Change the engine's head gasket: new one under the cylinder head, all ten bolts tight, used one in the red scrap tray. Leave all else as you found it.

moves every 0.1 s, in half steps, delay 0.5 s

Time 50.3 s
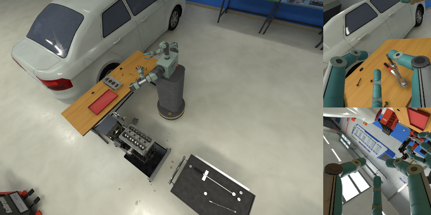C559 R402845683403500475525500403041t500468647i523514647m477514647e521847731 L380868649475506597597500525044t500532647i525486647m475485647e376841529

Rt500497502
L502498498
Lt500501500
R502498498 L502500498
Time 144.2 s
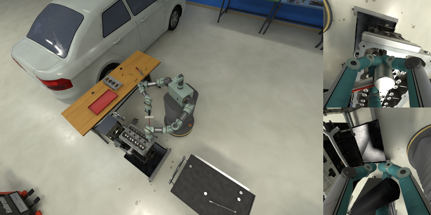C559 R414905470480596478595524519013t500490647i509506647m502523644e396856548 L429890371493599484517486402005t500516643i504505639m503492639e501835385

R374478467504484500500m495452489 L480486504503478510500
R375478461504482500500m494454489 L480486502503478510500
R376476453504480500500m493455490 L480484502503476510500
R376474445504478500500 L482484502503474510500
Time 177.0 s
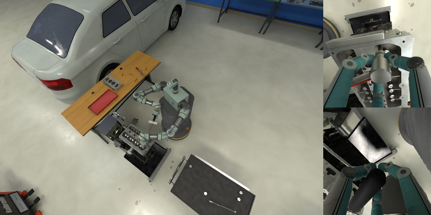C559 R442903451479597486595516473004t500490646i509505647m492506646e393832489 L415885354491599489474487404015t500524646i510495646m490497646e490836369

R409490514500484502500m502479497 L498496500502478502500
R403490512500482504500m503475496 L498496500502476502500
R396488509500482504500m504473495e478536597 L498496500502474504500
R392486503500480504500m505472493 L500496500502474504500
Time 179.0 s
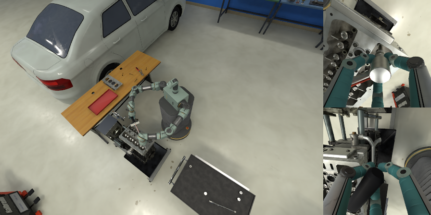C559 R365894443484597480585524546005t500487648i509505647m492499645e382848526 L413885353492599490548495412015t500524646i511495646m491497645e487833371

R491490493498498502500m498497500 Lm528523471
Rm499497500
Rt500506497m499498500
Rm500498500
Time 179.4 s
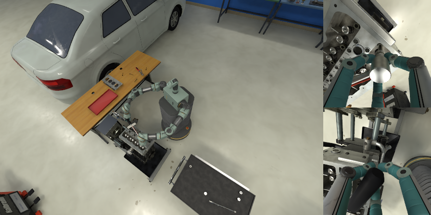C559 R352892435485597479577525558005t500488647i509505647m491500645e384848514 L413885353492599490560497420015t500524646i511495646m491497645e487832371

Rm500498500
R504492504t500505498m500498499
R509492507 L502496504498504502500
R513492511500504500500 L505494506496506504500
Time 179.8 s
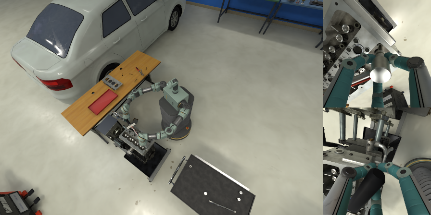C559 R350891434484596478576526559004t500490646i509505647m491503647e384848512 L413885353492599490561497421015t500524646i511496646m491497645e488831371

R513486511t500503499m500497499 L507488507
R511478507 L507482507498504504500
R507470507498502500500t500502499 L505474508
R509468507498502498500 L505470508
R520464516498506498500t500502499 L505464508498504500500
R535466527498510498500 L507458509498510500500
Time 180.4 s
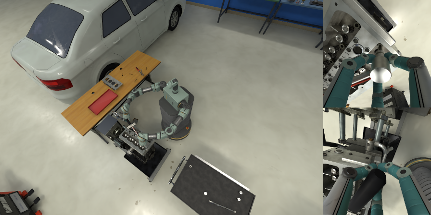C559 R351891435484596479577526559003t500492646i509505647m491505647e383847514 L413885353490599489560497420015t500524646i511496646m491497645e489831370

R552468537498516498500t500501499 L507458509498516498500
R563470544498518496500 L509458509498520498500
R575474546498522496500t500501499m500495499 L509460509498522496500
R583478548497524494500m500495500 L509462509498524496500
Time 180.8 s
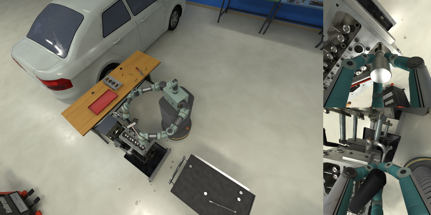C559 R352888436484596478577526558004t500491646i509505647m491506646e383846515 L413882354489599489559497420015t500524646i511496646m491497645e490830370

R595486546497528494500t500501500 L507470507498528496500
R603492547497530494500 L507476505498530496500t500464477i474525474m528522472
R615502544497532494500m500496499 L505484506498534496500
R625508541497534492500 L507490505498536496500
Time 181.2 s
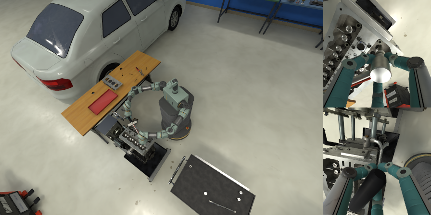C559 R359883441483596478582526552004t500491646i509505647m491506646e382842522 L414876355489599488554496416015t500524646i511496646m491497645e491826370

R633514536497536492500 L506494503498536496500
R636514530497538492500 L506494503495536494500
R637514522497538492500 L506496501495536494500
R636512514497538492500 L506494501495538494500
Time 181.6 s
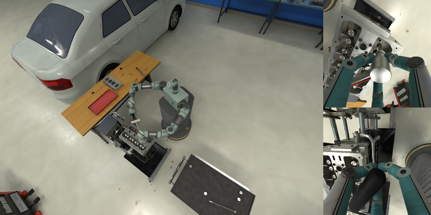C559 R374881449482596479589525538004t500490647i509505647m491505647e382838531 L415871356490599489540494408015t500524646i511496646m491497645e491825371

R637510506495536492500e515458414 L508496501498538496500
R639510500495536494500e521458393 L508494501498538496500
R640510491495536492500t500502499m500497499 L506494501498536496500
R635508486497536492500 L506494501495536494500
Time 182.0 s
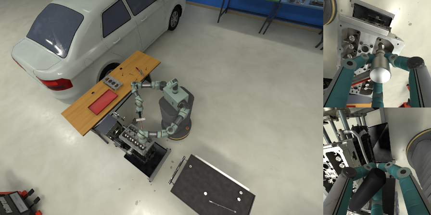C559 R398884456480596481596523515004t500490647i509505647m491505647e382830530 L415871356490599489517491402015t500524646i511496646m491497645e490826371

R611504484497532494500 L506494501496530496500
R583502487498524496500 L506494503498522496500
R555500492498516496500 L504494504498514498500
R540498496498512496500 L502494504500512498500
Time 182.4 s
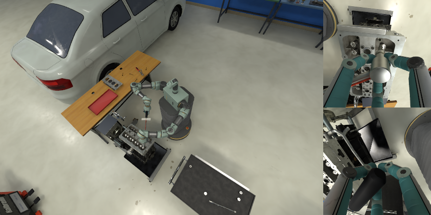C559 R419887457480596483598520496004t500490647i509505647m491505647e384824519 L415871356491599489497489401015t500524646i511496646m491497645e490827370

R524496499
Rm500497498
hold
R502496504
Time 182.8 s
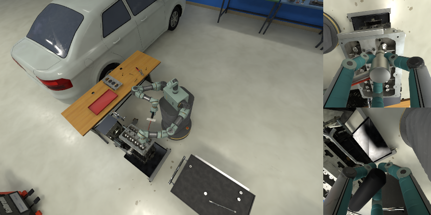C559 R438889454479597485596517478004t500490647i509505647m491505647e393815498 L416871356491599489478487403015t500524646i511495646m491497645e490828370

hold
Rt500502499
Rm501497500 B502495500
B505486500
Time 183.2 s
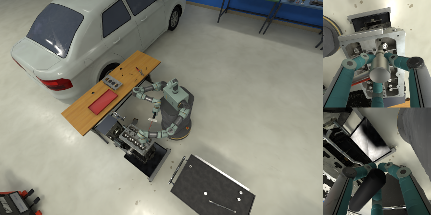C559 R444889453480597485595516472005t500490647i509505647m491505646e396813492 L416871356492599490473488404015t500524646i511495646m491497645e490828370

B508474500
L493494511 B512463500
Rm502496499 B515452500
B518444501
B520437501
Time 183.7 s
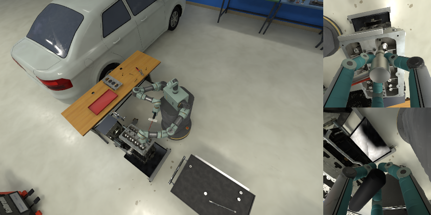C559 R443889453480597486595516473005t500490647i509505647m490506647e394814493 L415871356491599490474488404015t500524646i511495646m491497645e488828371

Rm502496499 B521434500
Lm527522473 B522431500
B522432500
Rt500502498 B522433501
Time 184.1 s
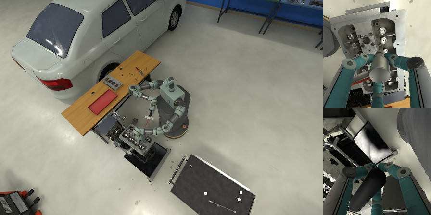C559 R429889463480597485595515473005t500490647i509505647m490505647e383814501 L402871366491599490473488404015t500524646i511495646m491497645e477828379

B520438500
B518444500
Rt500502499m503496498 B515452500
B512462501
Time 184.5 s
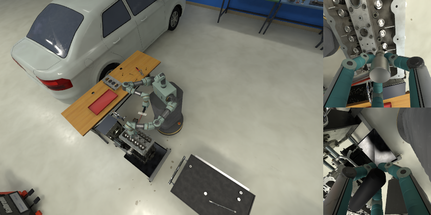C559 R407889478480597485595515473005t500490647i509505647m490505647e362814516 L379871381491599489474488404015t500524646i511495646m491497645e456828394

B508473501
B505485500
Rt500503500m502497498
hold
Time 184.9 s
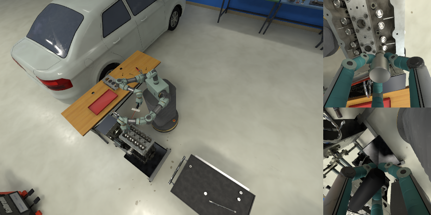C559 R385889493481597485595515473005t500489646i509505647m491505647e340814530 L358871396492599489474487404015t500524646i511495646m490497645e434828408

hold
hold
hold
hold
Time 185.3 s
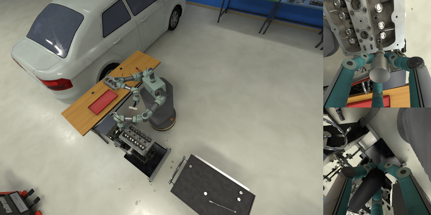C559 R377889499480597485595515473005t500489646i509505647m491505647e330813537 L350871402492599489474487404015t500524646i511495646m490497645e424828415

hold
Rt500503498
hold
hold
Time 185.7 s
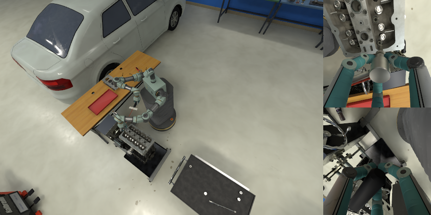C559 R378889498480597485595515473004t500490647i509505647m491505646e330814537 L351871401492599489474488404015t500524646i511495646m491497645e424828416

Rm501497499
hold
R498502504500500498500 L501498506
R497508508500500496500m501496499 L497506508500500496500
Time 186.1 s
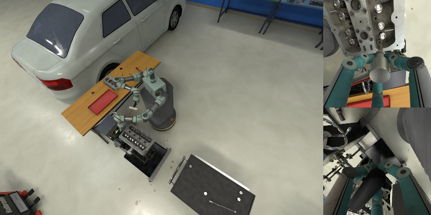C559 R377889498480597485595515473004t500490647i509505647m491505646e329814537 L350871401492599489474488404015t500524646i511495646m491497645e424828416

R495514511499500494500t500502499 L493516511499500494500
R493516511497500494500 L489520511499500492500
R493520509499500494500 L491522509499500494500
R494522505 L495524507
R498524500m501496500 L500524502
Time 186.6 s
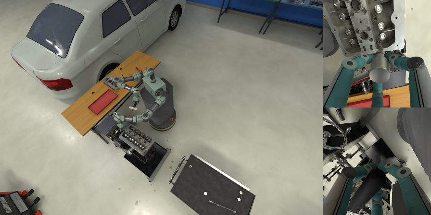C559 R377890498481597486595515473004t500490646i509505647m491505646e329815538 L350871401492599489474488404015t500524646i511495646m491497645e424828416

R500520498 L502522500
R502514498 L502512500
L502504502
R502498502498500500500t500503499
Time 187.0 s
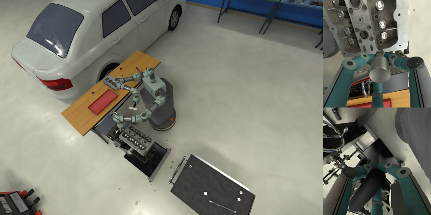C559 R376893499484598485596511473004t500490646i509505647m491505646e326819540 L348876402496599489474488404015t500524646i511495646m491497645e421830418

Rm502496498
hold
Rt500503499
R502498502 L504496502t500464476i474526473m527522474
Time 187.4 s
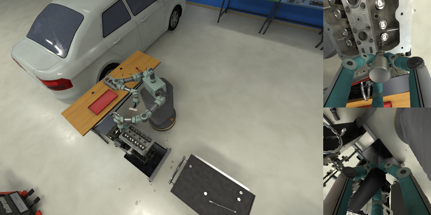C559 R376898499485598485596511473005t500489646i509505647m491505647e325823540 L348880402496599489474488404015t500524646i511495646m491497645e420833418

R500502500 L502502502500500498500
R500506500 L502506502
R500506500m501497498 L502506502
R500506500 L502504502
R502504500 L502502502
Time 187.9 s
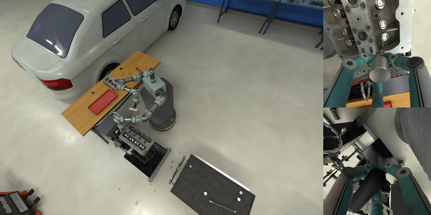C559 R376898499485598485596511473004t500489647i509505647m492505647e325824540 L348880402496599489474488404015t500524646i511495646m491497645e420833418

R502504502t500503499m500496499 L502502502
R502504502 L502504502
R500506502m499496500 L502506502
R500508500 L502510502
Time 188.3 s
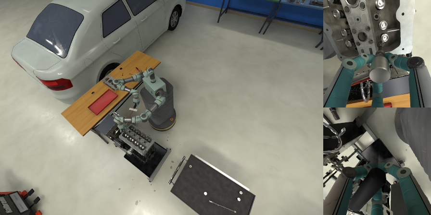C559 R375899499485598485596511473004t500489647i509505647m492505646e325825540 L348882402497599489474488404015t500524646i511496646m490497645e419834418

R500506500 L502512500
hold
R500498500
hold
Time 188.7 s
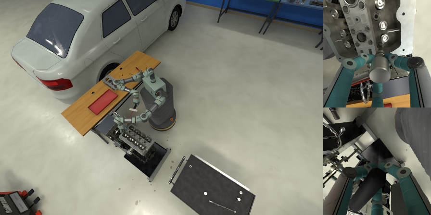C559 R375901498485598485596511473004t500490647i509505647m492505646e325827539 L348883401496599489474488404015t500523645i511495646m490497645e419835418

Rt500504498
hold
R502490500m500497500 L504504500
R502480502 L506494501
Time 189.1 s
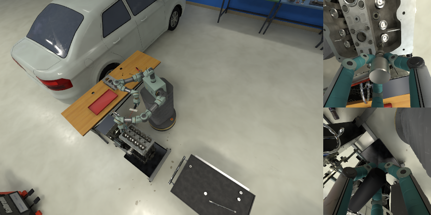C559 R375902498485598485596511474005t500490647i509505647m491505646e325829539 L348883402496599488474488404015t500523645i511495646m490496645e419835418

R504472502 L506484501
R504468504t500503498m500496499e499482508 L506476503
R507472505e499488506 L507474507
Re500494504 L505478508
L505486508
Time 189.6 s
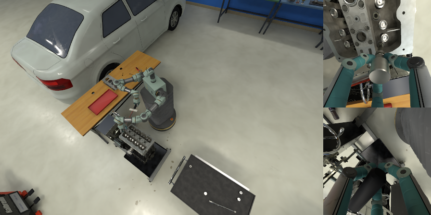C559 R375902498485598485596511473005t500490647i509505647m491505647e324828539 L348883402496599489474488404015t500523645i511495646m490496645e419835418

hold
hold
hold
R500500500 L502498502500502502500
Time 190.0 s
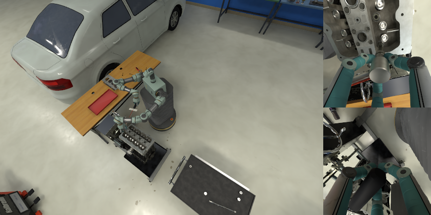C559 R375898498485598485596511473004t500490646i509505647m491505647e325826540 L348881401497599489474489404015t500523645i511495646m490496645e419834418

R500504500500502502500 L500502502
R500508500 L500506500
R500506500 L500506500
R500506500 L502506500
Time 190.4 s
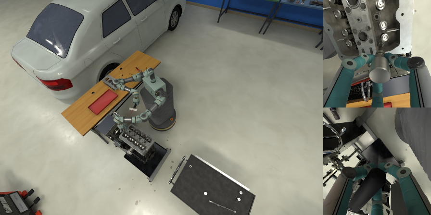C559 R376898499485598485596511474004t500490646i509505647m491505647e325825540 L348880402497599489474489404015t500523645i511495646m490496645e420833418

R500504500 L502504502
R500506502 L502504504
R500506502m499496498 L502504504
R500508502t500503499 L502506502
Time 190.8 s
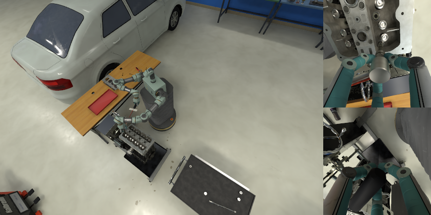C559 R375900498484598485596512473004t500490646i509505647m491505647e325826539 L348882401496599489473489404015t500523645i511495646m490496645e420834418

R500506500 L502506502
R502504500t500502499m499496500
hold
hold
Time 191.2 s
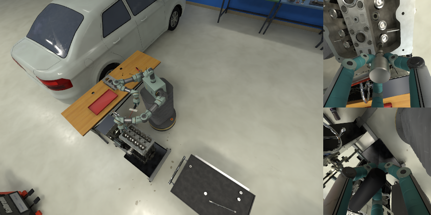C559 R375901498484598485596512473004t500490646i509505647m491505647e325827539 L347884401496599489473489404015t500523645i511495646m490496645e420835418

Rm499496500
Rm499496500
R496496502500500500500 L502498502500500502500
R481494506500494502500 L500498502500494502500
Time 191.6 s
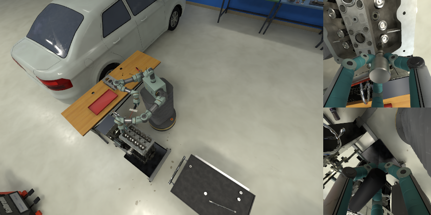C559 R375903498484598485596512473004t500490646i509505647m492505646e325829538 L347885401496599489473488404015t500523645i511495646m490496645e420836418

R459494512503490506500m499497500 L500498502500490502500
R447494514503486506500t500503500 L498498504500486500500
R441494516503488508500t500502500 L498498502500486500500
R443494514501488506500t500499501m500491499 L498498502502486502500t500465478i473525473
R445494512501490506500t500498501m502487498 L500498502502488504500
R447496510500492504500m503480497 L500498502500488502500
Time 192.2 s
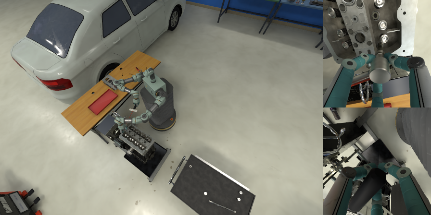C559 R374903498484597485596512475004t500490646i509505647m491505647e324829539 L347885401495599489475488404015t500523645i511496646m490496645e420837417

R449496509500496502500m505474495 L500498500500488502500
R447496510500496502500t500499500m506469494 L500498500500490500500
R445496510500498500500m508464493 L502498500500490500500i472524472m526524473
R443496508500498500500m510460491e486522554 L502498502500490500500
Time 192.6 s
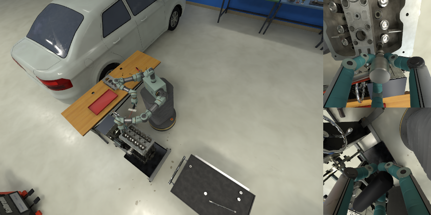C559 R365902500481597485597517485014t500491647i509505647m489524649e320830549 L347885401494599490484489402015t500523645i512496646m491496645e419836418

R441496508498498500500m512456490e486524556 L502498502500488500500
R439496508498498500500m512452488e488524554 L502498500500488500500
R437494509498500500500m513446486 L502498500500488500500i471523473m526525473
R433494509498500500500m514443484 L502498500500488500500
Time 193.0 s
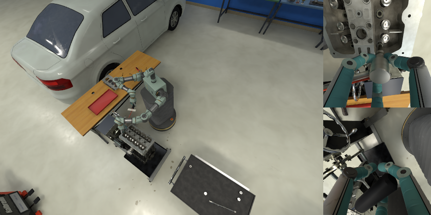C559 R361901501480597485598519491019t500490647i509505647m487530649e319831553 L347885401494599490488490401015t500523645i512496646m491495645e419836418

R431494509498500498500m515441481 L502498500500488500500
R430494507498500498500m516438479 L502498500500490500500
R432494507498500498500m518438477 L502498500500490500500
R432492507498500498500m517438477 L502498500500490500500i471522473m526526473
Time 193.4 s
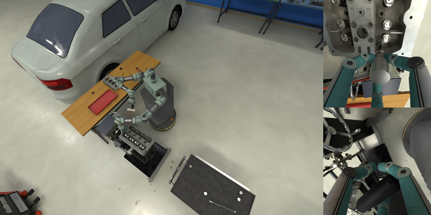C559 R357901501480597485598520498022t500490647i509505647m489534648e318833558 L347885401493599491493490401015t500523645i512497646m491495645e418836419

R432492507498500498500 L502498500500488500500
R432492507498500498500 L502498500500488500500
R432492507498500500500i498501500m515440477 L500498502500488500500
R430492505498498500500i497501500 L500498502500488500500i471521473m526527472
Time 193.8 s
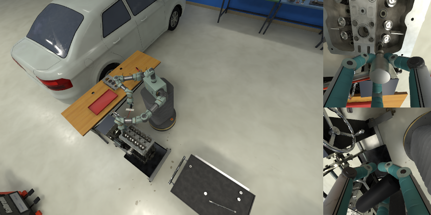C559 R351900501480597484598521503020t500490647i510505647m492532647e317835563 L346885401493599491499490400015t500523645i512496646m491495645e418836419

R426490504498496500500 L500498502500486500500
R420490502498496500500i496501499 L500498500502486500500
R412488501498494500500 L500498500502484500500
R407488498498492500500i495502498 L500498500502484500500
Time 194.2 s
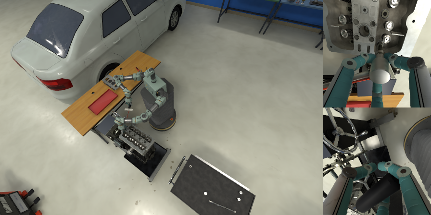C559 R345900501480597484597521508019t500490647i511504647m494531646e316836568 L346885401493599491505491401015t500523645i512496646m491495645e418836418

R403486496498490500500 L500498502500482502500
R399484492498490502500i494502498 L500498502500480502500
R392482489500490502500 L500498502500478502500
R390482485500488502500 L500498500502476502500i470520473m525528472
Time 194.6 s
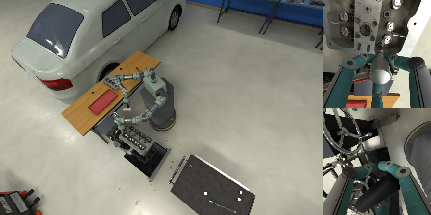C559 R340899501480597483597522514019t500490647i511504648m495530646e316837572 L346885401493599491511492401015t500523645i512496646m491495645e418835419

R385480482500486502500i493503498 L500498500502476502500
R383478478500484504500i492504498 L500498500502474502500
R378476472500482504500i491504498 L500498500502474502500
R378476467502482504500 L500498500502472504500
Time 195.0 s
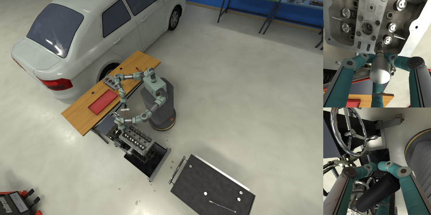C559 R329898499481597482595523524018t500490647i511504647m496529645e315840576 L346885401492599491520492402015t500523645i512496646m491495645e418835419

R377474459502480504500i490505498 L500498500502470504500
R376472453502478504500i489505497 L500498500502468504500
R378472446502476504500 L500498500502468504500
R390474447502478504500i489503496m509453480 L500498500504470504500
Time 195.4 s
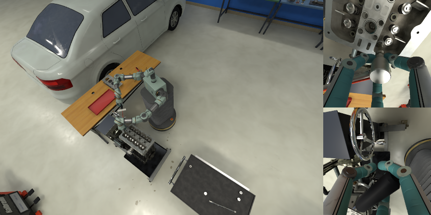C559 R315896496482597481590524536017t500490647i512504647m498528645e315842577 L346885401492599491533494406015t500523645i512496646m491496645e419835418

R408474451500482504500i491501496 L500498502502474504500
R431476459500488502500i498498499m509468481 L500498502502480502500
R449476469500492502500i503498501m508471483 L500498502500486502500
R466480481t500504498m507472484
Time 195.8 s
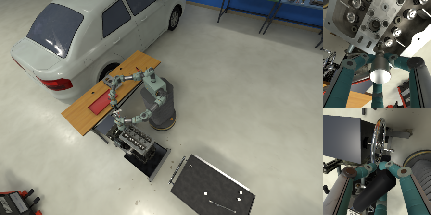C559 R298893489483596480582525551008t500490647i510507647m499514644e315843572 L346885400491599491549496413015t500523645i511495646m490496645e419834418

R479484490t500506497i503498501m505474485
Rt500507497i503497500m504474486
R490486497t500507497m503475487
Rt500508496m502476488
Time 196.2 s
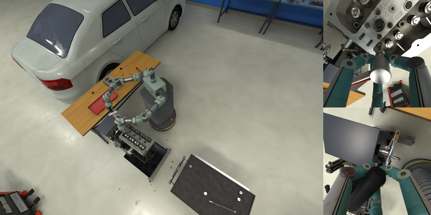C559 R283891480484596479574526562003t500486648i505509646m496497643e317844558 L345885400491599491562499422015t500523645i511495646m490497645e420833418

R492486499498506498500m501477489 L502498504i472521474m527526471
R507488509498512498500t500509496m501478490 L505496506498506500500
R520488520498516496500m500479491 L507494507496510502500
R522482522m499480492 L507488507496510502500
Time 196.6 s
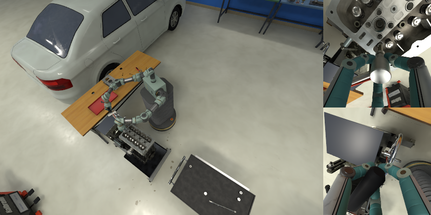C559 R282891479483596479573526563004t500486648i508505646m495497643e317844557 L345885400491599491563499422015t500523645i511495646m490497646e420833417

R514474515t500509496m498481493 L507482507
R505466508m497482494 L505474508
R505464506498506498500t500511495m496483495 L507470507500502500500
R516468514498510498500m495484496 L505474508500506500500
R535482525498514496500t500513494m495486497 L507478505498510500500
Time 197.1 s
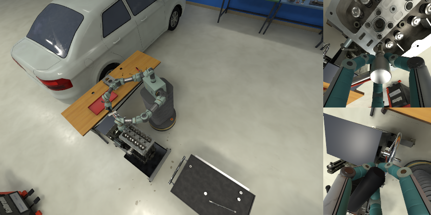C559 R284891481483596479575527561003t500487647i509505646m495497643e317844560 L346885400490599490561498421015t500523645i510495646m490497646e421833417

R550494533498518496500m494488498 L506484503498514498500i474522475m529526470
R560502538498520496500t500514494m493489499 L506490503498518498500
R571506541498524496500m493490499 L504492504498520496500
R581508544497526494500t500515493m493491499 L504496504498524496500
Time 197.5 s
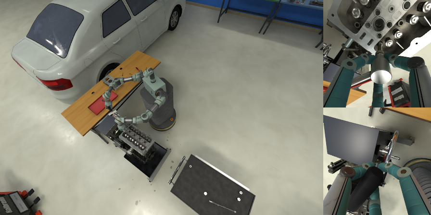C559 R285888483483596479576526559005t500486648i509505646m493496643e316842562 L346882401489599490559498419015t500523645i510495645m489497646e423832416

R593510545495530494500m493492499 L506494501496526496500e491500507
R603512544495532494500m494492500 L506496503496530496500
R617512542495536494500t500512494m495492500 L506494503496532496500
R625512539497538492500m497493500 L506494503496536496500
